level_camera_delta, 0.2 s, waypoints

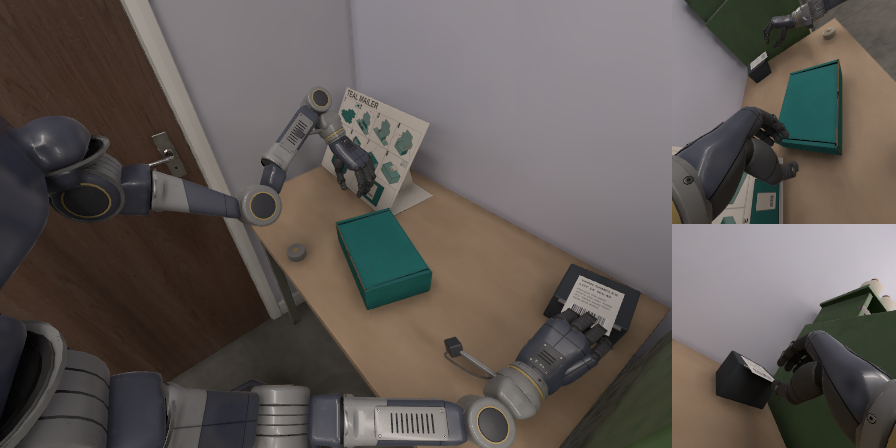R 344 543 281, 74 50 45, 43 -86 26, 22, tips 15 28 124, 21 65 125, 4 65 125, -12 66 122, -27 68 110. L -15 496 694, -3 100 -4, -77 0 64, 40, tips 15 -19 124, 21 -74 125, 4 -74 125, -13 -76 122, -27 -77 109. Base. Camera 649, -8 66 74, 99 12 0

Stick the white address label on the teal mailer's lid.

R522529510499501499501t500500500i500500500m500500500r500500500l500500500 L500500500500500500499t500500500i500500500m500500500r500500500l500500500 B500500500
